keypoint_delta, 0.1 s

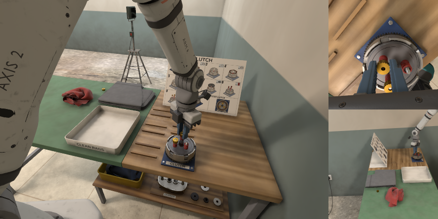R 81 410 437, 0 100 0, 58 0 -81, 19. Base. Camera 1333, 2 57 82, 100 -3 0

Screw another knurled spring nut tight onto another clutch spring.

R501500501520500488479500512
